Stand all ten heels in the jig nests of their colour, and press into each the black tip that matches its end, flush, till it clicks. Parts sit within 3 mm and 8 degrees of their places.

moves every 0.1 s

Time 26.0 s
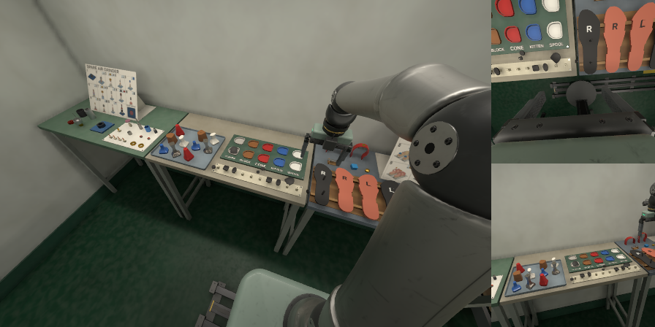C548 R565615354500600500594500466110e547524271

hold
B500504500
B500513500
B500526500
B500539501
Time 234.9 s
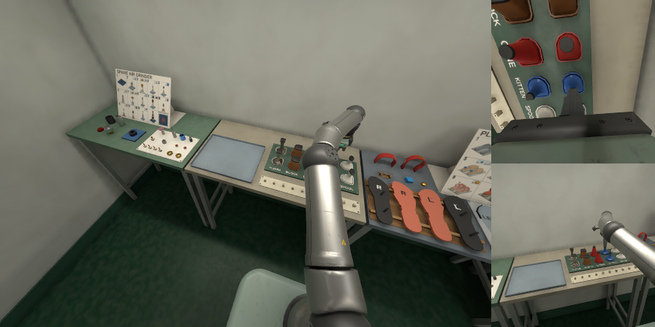C548 R611661404500600501537499593000e554595334

R499514500
R499513500
R499508500e499507502
R499503500
R499502500
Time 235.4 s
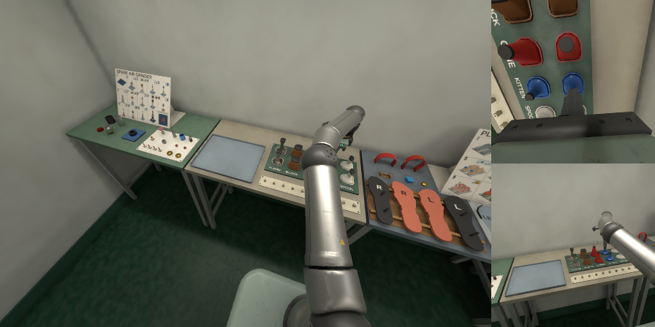C548 R611661404500600500537500593000e553595334

hold
R500502500
hold
R499500500500500500540
R497490497500505500540
R493478492500511500540
R487469485500520500540
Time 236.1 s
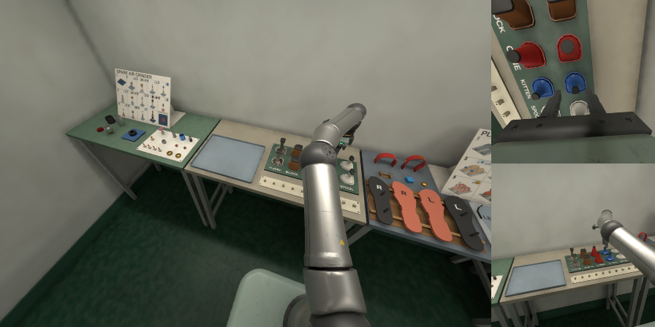C548 R610656402500600500544500590046e550592333

R483468479499528500540e467475493
R481467475499532500534e465477492
R480468475500532500500e465477490
R480468476500532500500e468479489
R480469476499533500500e471481488
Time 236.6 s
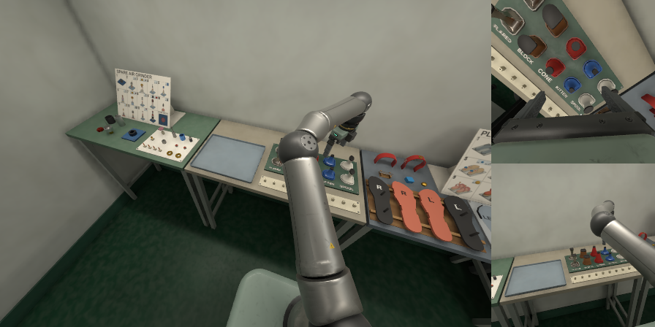C548 R599638389500600501586499550110e532578329

R481473476499532500500e472484488
R482477477499530500500e474488489
R485486482499525501500e480493491
R490495488500518501500e486498495
R495499494500509500500e492500498
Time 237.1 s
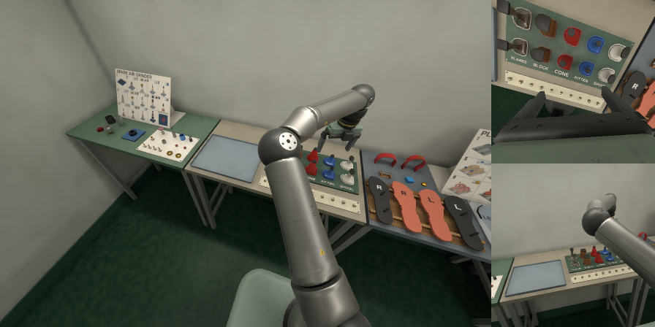C548 R590628379500600501600500501110e519573323

hold
hold
hold
hold
hold
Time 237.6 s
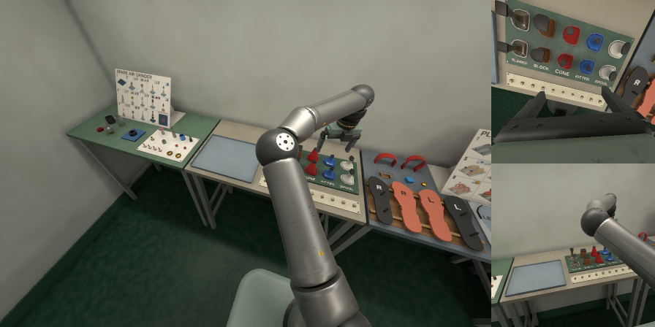C548 R590628378500600500600500499110e518573323

hold
hold
hold
hold
hold
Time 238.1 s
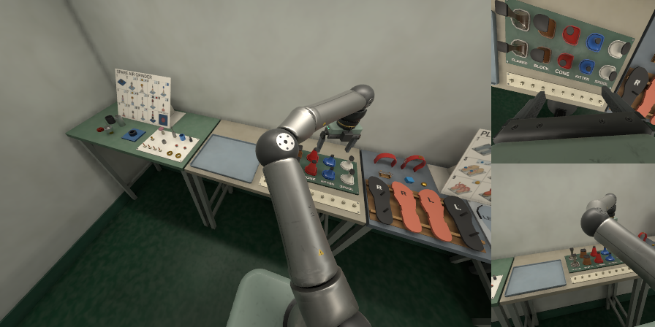C548 R590628378500600500600500500110e518573323

done
